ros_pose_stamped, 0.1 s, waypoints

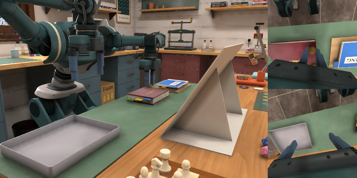R 402 -338 168, 0 0 -100, 0 100 0, 110. L 401 111 54, 1 0 -100, 31 95 1, 23. Base. Camera 890 -880 291, -49 84 -23, 86 51 1
right_pose: {position: {x: 0.4018, y: -0.3382, z: 0.1682}, orientation: {x: 0.000, y: -1.000, z: 0.000, w: 0.000}}
right_gripper: {position: 0.1100}
left_pose: {position: {x: 0.4013, y: 0.1109, z: 0.0542}, orientation: {x: 0.157, y: 0.988, z: 0.002, w: 0.003}}
left_gripper: {position: 0.0231}
base: {forward: 0.0000, left: 0.0000, turn_left: 0.000}

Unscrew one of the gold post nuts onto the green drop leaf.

right_pose: {position: {x: 0.4019, y: -0.3382, z: 0.1683}, orientation: {x: -0.001, y: -1.000, z: 0.000, w: 0.000}}
left_pose: {position: {x: 0.4014, y: 0.1110, z: 0.0561}, orientation: {x: -0.316, y: 0.949, z: 0.001, w: 0.005}}
left_gripper: {position: 0.0188}
base: {forward: -0.0002, left: 0.0001, turn_left: 0.000}
